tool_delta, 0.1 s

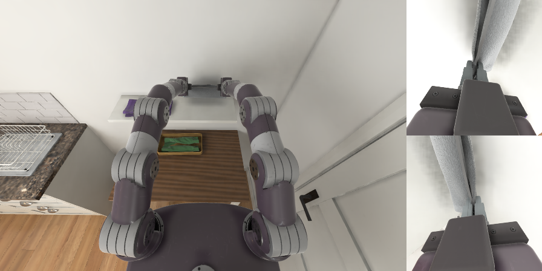R 111 517 764, -9 55 83, 0 -83 55, 8. L -100 520 770, 10 56 82, -1 83 -56, 12. Base. Head 0 52. Camera 1015, 0 79 61, 100 0 0

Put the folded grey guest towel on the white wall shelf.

R500496503500500500498 L500505502500500500496 B500500500
